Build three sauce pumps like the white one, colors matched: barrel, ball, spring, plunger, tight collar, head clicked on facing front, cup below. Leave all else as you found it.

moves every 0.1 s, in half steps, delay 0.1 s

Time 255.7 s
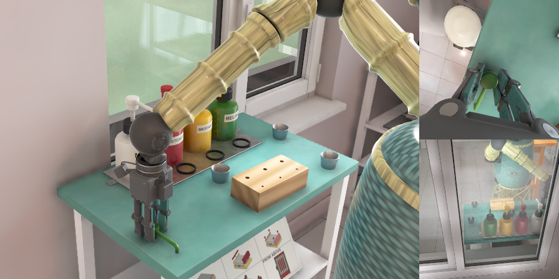C527 R478679493500600501560500580030e569555536

R500492500
R500482500
R508472511
R519468532
R532458554e556484537
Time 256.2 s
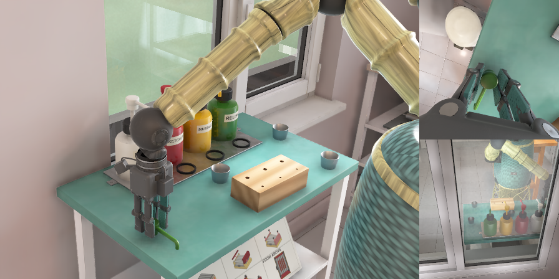C527 R478675494500600501560500580030e571553537

R538444569e573480544
R541432577e580476541
R541428575e582476535
R539428575e579478531
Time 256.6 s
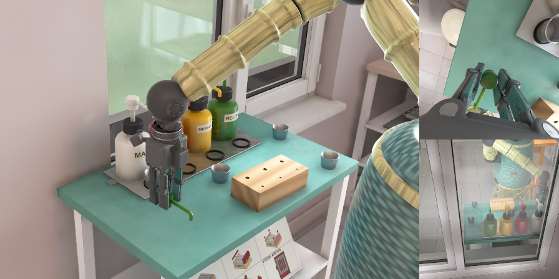C527 R486664508499600500560500580030e585548545

R535428578e577482528
R535428578e574484524
R533428578e570486521
R533428580e567488519
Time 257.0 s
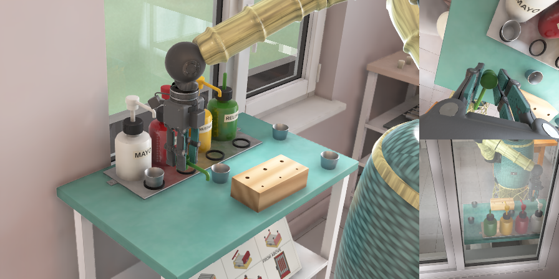C527 R494648524499600500560500580030e602544551

R532432582e563494517
R530436587e559498516
R529438589e553500515
R529442589500502500500e549502515
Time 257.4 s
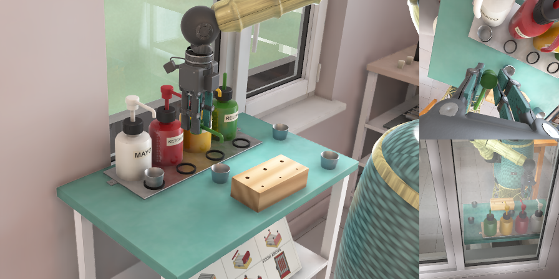C527 R501634542499600500560500580030e616543556

R527448593e542504514
R526452597e536508515
R524458600e528510514
R523464604e522514515
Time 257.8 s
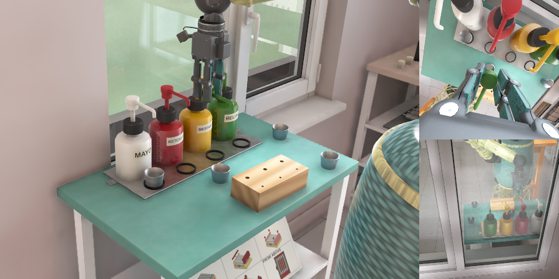C527 R507622563499600500561501579030e626544559

R521472604e516518516
R519478606e508520517
R517484609e502522518
R516494611e495526519
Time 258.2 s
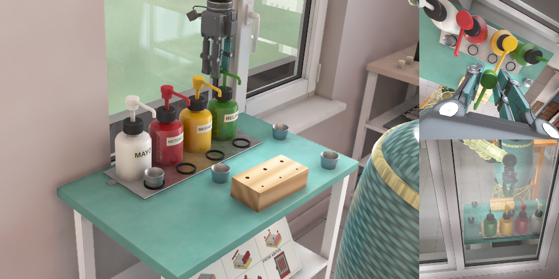C527 R512615585499600499561501579030e630548563

R512504611e487530520
R509510608e480532519
R506514602e476534519
R503514582502502500490e476530515
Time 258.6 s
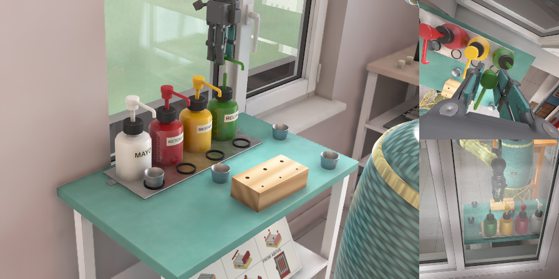C527 R515615609500600499561501579030e628554567

R500514557e481522511
R498508529504500499500
R497502508
hold
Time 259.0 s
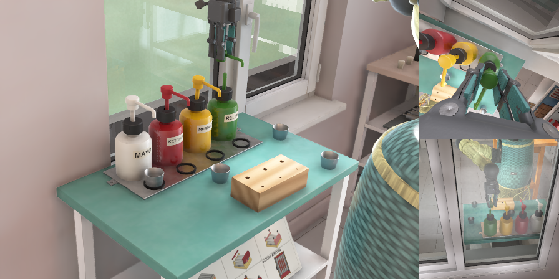C527 R516618623500600500561500579030e624559570

hold
hold
hold
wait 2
R508506497
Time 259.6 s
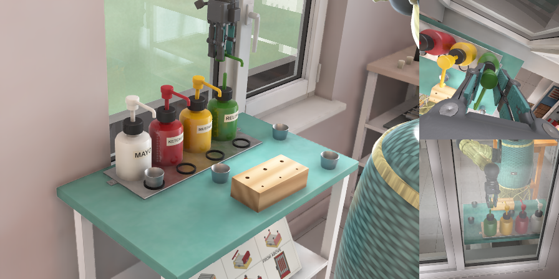C527 R515618623500600501561500579030e624559570

R515514492
R519528489498498500500
R517540492
R509538495
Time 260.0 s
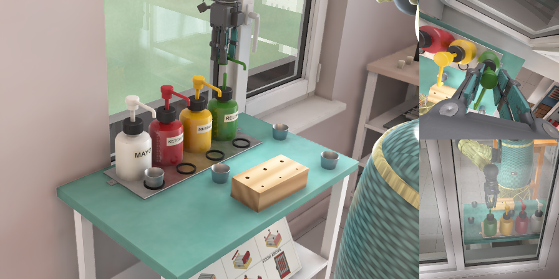C527 R518621621500600500561500579030e627559570

R504526497
R500518498e503512508
R498518500
R500520500
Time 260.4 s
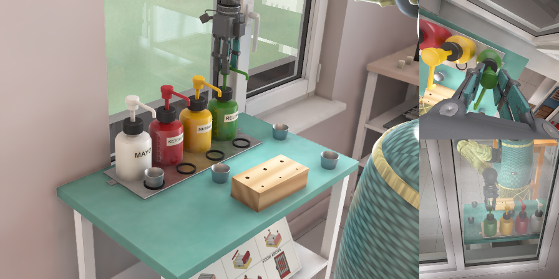C527 R519628621500600500561500580030e629561572

R500522500
R500522500
R498524502
R498522502
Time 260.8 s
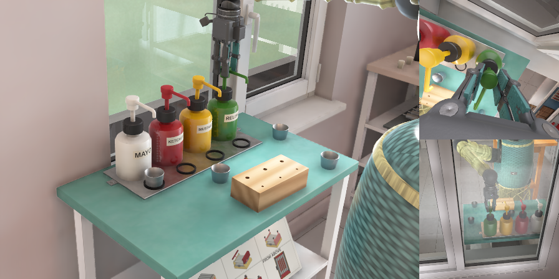C527 R519630621500600500561500580030e629562573

hold
hold
R500512502
R500508502
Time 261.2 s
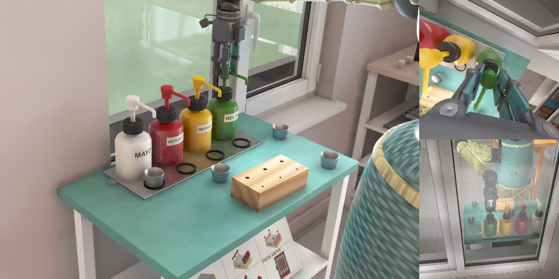C527 R519631621500600500561500580030e629563573

R500504500
R500500500500500500516
hold
hold
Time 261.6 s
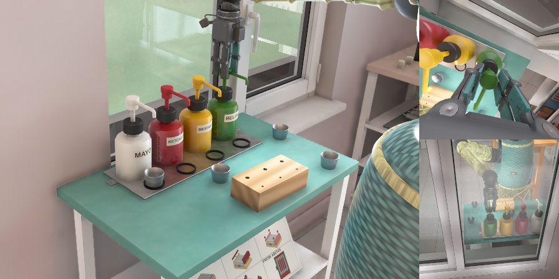C527 R519631621500600500561500580042e629562573

hold
R500496500
R500486500
R500476498
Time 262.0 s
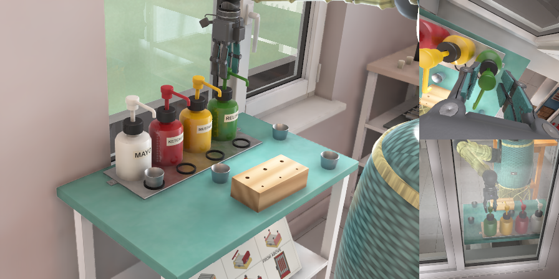C527 R519631621500600500561500580046e629562573

R508470497502500502500
R522468497505500505503e538488497
R546464498510500513500e580484497
R570464496515500518513e618480494
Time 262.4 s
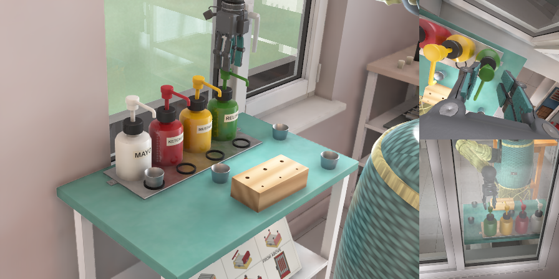C527 R522624621497600502561500580049e633560571

R588472494517500524500e644486490
R594492491518500526507e656502488
R590524493518500526500e650522489
R582550495517500522500e636536491
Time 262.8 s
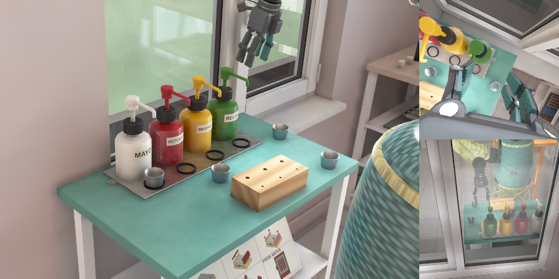C527 R541621620479597516561500579067e662557570

R572568494515500520503e616546494
R562576493512500516500e600552496
R556584494510500515500
R550588497510500515500
